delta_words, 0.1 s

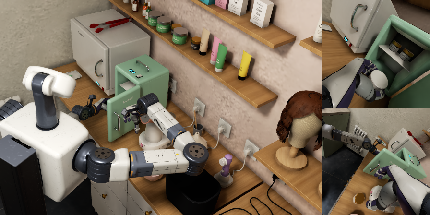R -52 1218 1398, 0 100 -1, -52 0 85, 73, tips 15 3 124, 24 91 125, 6 91 126, -10 41 66, -21 39 59. L -149 1370 1708, 92 37 12, 13 0 -99, 55, tips 15 -11 124, 21 -81 125, 4 -82 125, -12 -80 121, -27 -77 109. Base. Camera 2265, 4 62 78, 100 -7 0

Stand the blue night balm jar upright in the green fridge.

R right 0 close 1t500500500i500500500m500501500r500500500l500500500 L right 5 away 4 close 15t502468493i499518497m500510498r500503500l500500500 B500500500
